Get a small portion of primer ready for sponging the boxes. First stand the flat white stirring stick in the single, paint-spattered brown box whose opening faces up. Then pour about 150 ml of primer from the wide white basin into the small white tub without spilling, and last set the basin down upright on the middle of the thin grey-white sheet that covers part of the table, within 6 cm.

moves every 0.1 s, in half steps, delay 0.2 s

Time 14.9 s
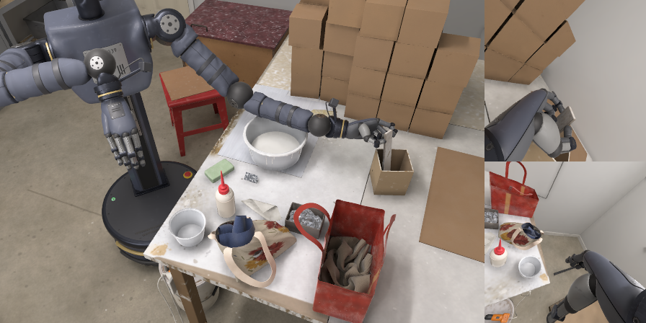C547 R420679432500600500538500407096t515488623i521606624m504606625r487607622l472604602e331638440 L599714467561504421421501439017t518475607i517431608m506455563r490457556l478458551e485717534

Lt498509503i498489502m500502507
Li499492502m500501509r500502507l501502506
hold
Lm500499504r500500504l500500503
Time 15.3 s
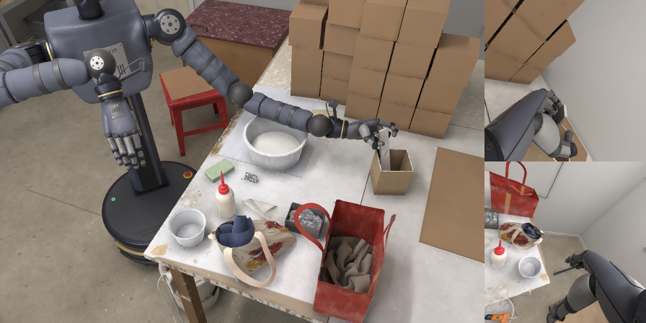C547 R420679432500600500538500407096t515488623i521606624m504606625r487607622l472604602e331638440 L599715467561504421421501439030t516484608i516423609m506456566r490459558l478459553e485717534

Lm500500502r500500502l500500502
Lm500500502r500500502
L496496502r500500502
L496492505l501500501e493508499
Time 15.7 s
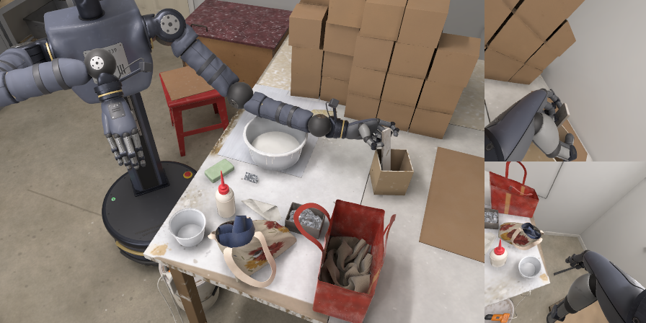C547 R420679432500600500538500407096t515488623i521606624m504606625r487607622l472604602e331638440 L599715467561504421421501439034t515487610i515420610m506456573r490459564l478460557e485717534

L492480511e487514500
L488468515
L487462518
L486462516
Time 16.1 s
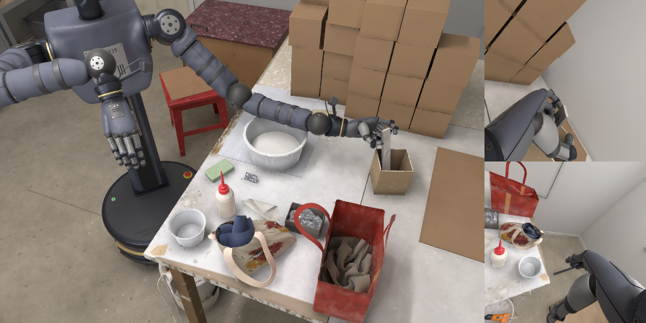C547 R420679432500600500538500407096t515488623i521606624m504606625r487607622l472604602e331638440 L599713468561504421421501439034t515487610i515420610m506456574r490459565l478461559e483719534

L490470512
L493482508
L497490504
L498496501
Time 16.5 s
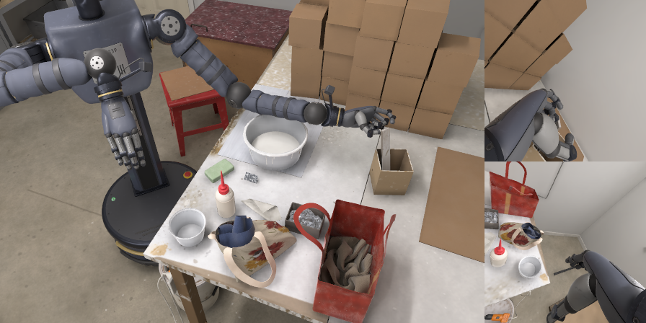C547 R420678432500600500538500407096t515488623i521606624m504606625r487607622l472604602e331638440 L596706472561504421421501439034t515487610i515420610m506456574r490459566l479460559e483721539

hold
hold
hold
R500494500 L500496500
R500486500e500486500 L500486500e499486498
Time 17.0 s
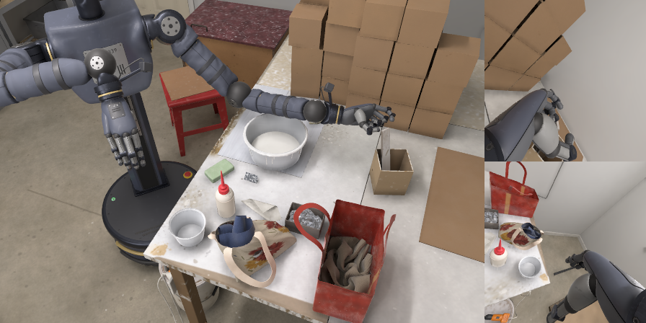C547 R420679432500600500538500407096t515488623i521606624m504606625r487607622l472604602e331638440 L595704472561504421421501439034t515487610i515420610m506456574r490459566l479460559e484721540

R498474501e500472500 L500472500e499472498
R498464501e500462500 L498462501e500462500
R498454501e500458500 L498456501e501458502
R500446500e501452502 L500446500e503454501
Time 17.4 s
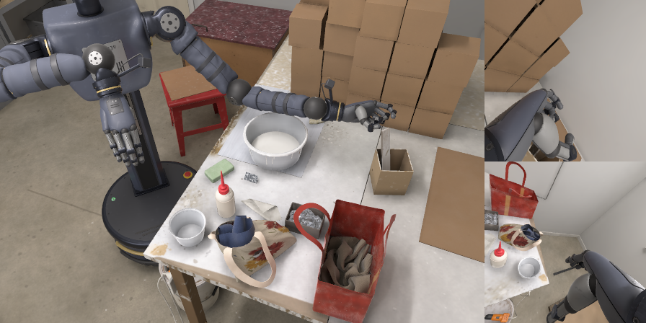C547 R420674432500600500538500407096t515488623i521606624m504606625r487607622l472604602e331635440 L596700472561504421421501439034t515487610i515420610m506456574r490459566l479460559e484718540

R500452500e501454502 L500450500e503456501
R500458500e500460500 L500458500e500458500
R500460500e500460500 L500460500e500460500
R500458500e500460500 L500458500e500460500
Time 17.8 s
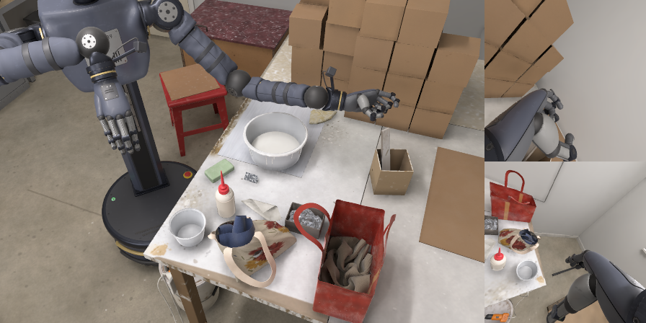C547 R420664432500600500538500407096t515488623i521606624m504606625r487607622l472604602e331625440 L595689472561504421421501439034t515487610i515420610m506456574r490459566l479460559e484709540

R498460501e500460500 L500460500e500460500
R498460501e500460500 L498460501e500460500
R500460500e500460500 L498458501e500460500
R500462500e500460500 L500460500e500460500
